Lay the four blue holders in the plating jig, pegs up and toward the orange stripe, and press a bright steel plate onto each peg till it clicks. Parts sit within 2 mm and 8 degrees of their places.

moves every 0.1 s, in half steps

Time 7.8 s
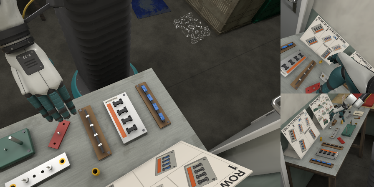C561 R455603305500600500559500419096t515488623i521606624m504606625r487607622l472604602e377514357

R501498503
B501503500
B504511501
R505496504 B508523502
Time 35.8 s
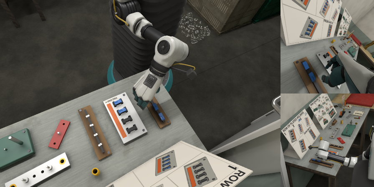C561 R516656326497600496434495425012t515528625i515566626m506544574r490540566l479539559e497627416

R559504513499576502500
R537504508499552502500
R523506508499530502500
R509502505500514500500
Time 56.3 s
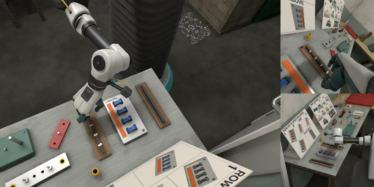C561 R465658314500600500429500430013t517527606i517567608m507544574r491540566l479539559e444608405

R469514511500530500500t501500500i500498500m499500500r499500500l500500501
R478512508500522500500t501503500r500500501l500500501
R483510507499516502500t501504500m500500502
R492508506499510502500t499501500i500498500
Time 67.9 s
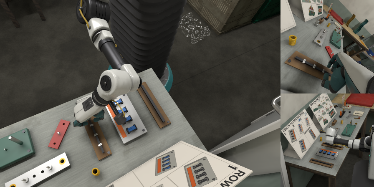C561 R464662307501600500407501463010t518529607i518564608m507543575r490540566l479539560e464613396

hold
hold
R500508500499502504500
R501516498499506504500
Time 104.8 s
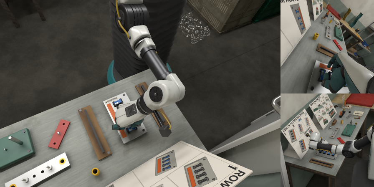C561 R498662304502600500403502477009t518530607i518564608m507544574r490540566l479539559e499611388

R494496494497490509500
R488496485494482519500
R483498482494476523500
R484500484492478523500
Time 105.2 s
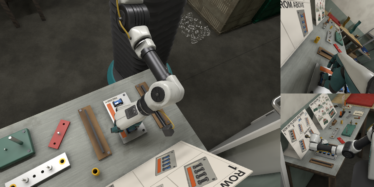C561 R496662302494600498405493470009t518530607i518564608m507544574r490540566l479539559e499611388

R487502489494484517500
R493502496497490509500
R496500499
R499500502
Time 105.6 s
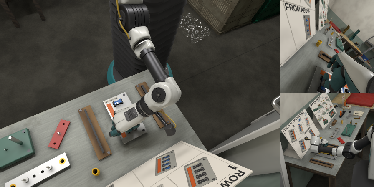C561 R493663299484599494410483461009t518530607i518564608m507544574r490540566l479539559e499612389

R499502502
R499504502
R501502503
hold
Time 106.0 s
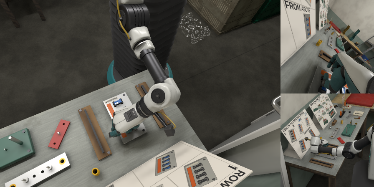C561 R493664299484599494410483461009t518530607i518564608m507544574r490540566l479539559e500612389

R501494503t500499500
R499490502
R499488502
R499488504
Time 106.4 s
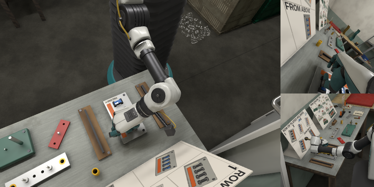C561 R493663299485599494410484461010t518530607i518564608m507544574r490540566l479539559e499612389

hold
hold
hold
R501492503
R501484504
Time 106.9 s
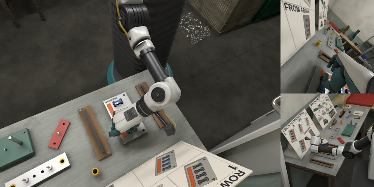C561 R493663299484599494410483461010t518529607i518564608m507544574r490540566l479539559e499612389

R497470514501496498500
R495460528501490496500
R490454547504482495500
R487456563505478491500
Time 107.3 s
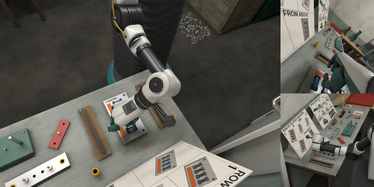C561 R492656303487599494412486455010t518529607i518564608m507544574r490540566l479539559e493616394

R486456573508474490500
R483458581508470488500
R482458591508464488500
R485464590508464488500
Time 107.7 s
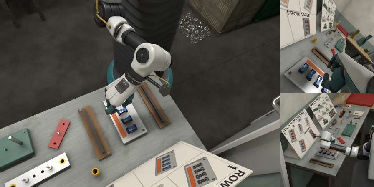C561 R489648319495600497422494438010t518529607i518564608m507544574r490540566l479539559e474621405

R490472568508474490500
R495484540506486494500
hold
R503498505
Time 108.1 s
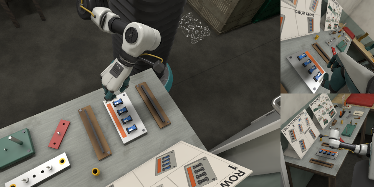C561 R488645329500600500430500428010t518529607i518564608m507544574r490540566l479539559e461620410

hold
hold
hold
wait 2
R501498498
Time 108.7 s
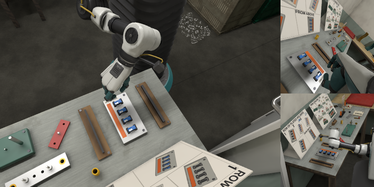C561 R488645328500600500430500428010t518529607i518564608m507544574r490540566l479539559e461620410

hold
hold
hold
hold
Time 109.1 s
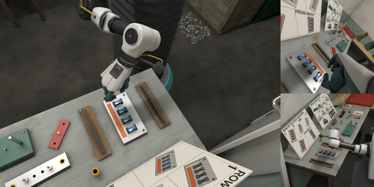C561 R488645328500600500430500428010t518529607i518564608m507544574r490540566l479539559e461620410

hold
hold
hold
hold
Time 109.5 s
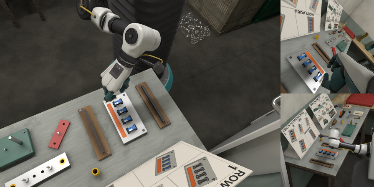C561 R488645328500600500430500428010t518529607i518564608m507544574r490540566l479539559e461620410

hold
hold
hold
hold
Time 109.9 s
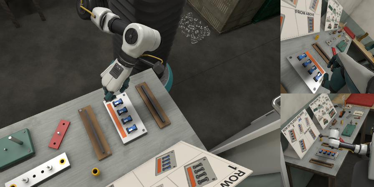C561 R488645328500600500430500428010t518529607i518564608m507544574r490540566l479539559e461620410

done
